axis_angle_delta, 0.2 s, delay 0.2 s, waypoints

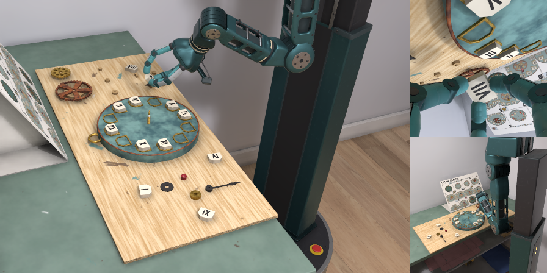R 338 -228 104, 58 -51 -63, 79 16 59, 26, tips 0 -22 152, 20 11 152, -17 10 153. Base. Camera 1219 749 889, -61 -53 -60, -70 71 9

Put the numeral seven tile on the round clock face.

position: 0.7 7.8 0.0; rotation: -0.37 0.49 0.79 50.9; gripper: 1.2; thumb: 0.0 0.4 -0.2; index: -0.6 -0.4 -0.3; middle: 0.7 -0.5 -0.3
base: 0.0 0.0 0.0
